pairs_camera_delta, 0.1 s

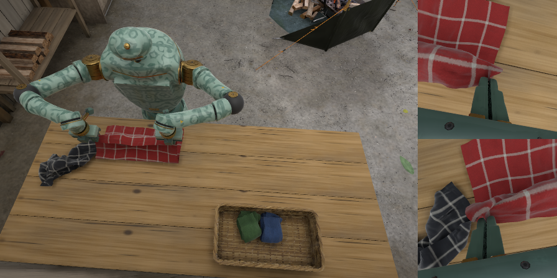R -530 1 1105, 0 34 94, 100 5 -2, 2. L -168 11 1102, 0 34 94, 100 7 -2, 2. Base. Camera 1900, 1 -48 -88

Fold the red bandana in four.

R: position x=+0 y=-16 z=+17 rotation rx=+3.1 ry=+0.0 rz=+0.1 grip=-1 | L: position x=+2 y=-16 z=+18 rotation rx=+3.1 ry=+0.1 rz=+0.0 grip=-2 | base forward=+0 left=+0 turn_left=+0.0
